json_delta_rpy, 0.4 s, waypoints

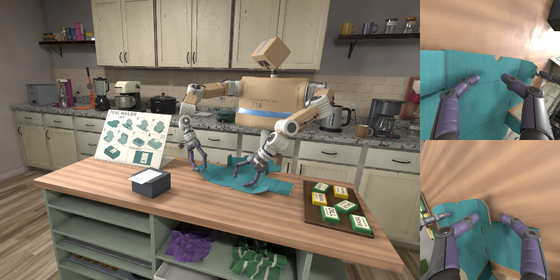R 548 -172 46, 17 52 -84, -20 -81 -55, 40, tips 0 -29 146, 0 28 147. L 544 37 33, 14 -57 -81, 20 -79 59, 40, tips 0 29 146, 0 -27 147. Base. Camera 1411 365 468, -84 -48 -27, -50 86 3

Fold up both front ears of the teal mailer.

{"right": {"position": {"x": 5.9, "y": 35.7, "z": -12.2}, "rotation": {"roll": 3.2, "pitch": 0.8, "yaw": 1.4}, "thumb": {"thumb_x": 0.0, "thumb_y": 0.4, "thumb_z": -0.3}, "index": {"index_x": 0.0, "index_y": -0.1, "index_z": -0.2}}, "left": {"position": {"x": -0.5, "y": 0.4, "z": -8.6}, "rotation": {"roll": -0.1, "pitch": -0.2, "yaw": 0.1}, "grip": 0.33, "index": {"index_x": 0.0, "index_y": -2.7, "index_z": 1.1}}, "base": {"forward": 0.0, "left": 0.1, "turn_left": 0.0}}
